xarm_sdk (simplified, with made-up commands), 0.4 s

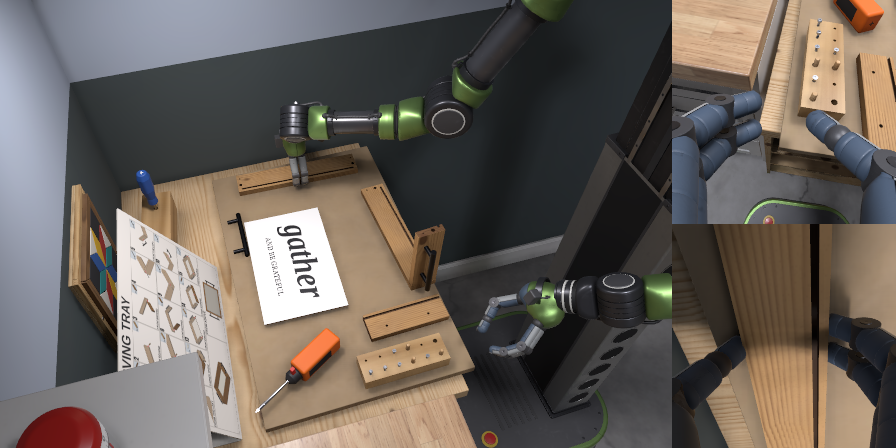R 527 -496 886, 0 0 -100, 4 100 0, 53, tips 0 -34 144, 12 36 146, -12 36 146. L 301 148 984, 81 6 -59, 8 -100 0, 32, tips 0 25 145, 12 -24 146, -12 -24 147. Base. Camera 709 565 1951, -17 -62 -77, -96 29 -3
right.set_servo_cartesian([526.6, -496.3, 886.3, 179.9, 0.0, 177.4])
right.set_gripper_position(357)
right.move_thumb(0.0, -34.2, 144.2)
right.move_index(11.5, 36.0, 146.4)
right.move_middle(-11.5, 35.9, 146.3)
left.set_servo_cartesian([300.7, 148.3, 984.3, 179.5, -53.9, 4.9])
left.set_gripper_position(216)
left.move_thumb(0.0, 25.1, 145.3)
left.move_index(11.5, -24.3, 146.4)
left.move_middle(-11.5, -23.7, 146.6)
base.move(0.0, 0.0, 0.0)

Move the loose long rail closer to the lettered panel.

right.set_servo_cartesian([526.2, -495.0, 902.9, 180.0, 0.0, 177.4])
right.set_gripper_position(256)
right.move_thumb(0.0, 3.3, 129.4)
right.move_index(11.5, 2.0, 136.4)
right.move_middle(-11.5, 1.9, 136.3)
left.set_servo_cartesian([300.6, 148.4, 984.3, 179.5, -54.0, 4.9])
left.set_gripper_position(215)
left.move_thumb(0.0, 25.7, 145.2)
left.move_index(11.5, -24.5, 146.4)
left.move_middle(-11.5, -23.6, 146.7)
base.move(0.0, 0.1, 0.0)
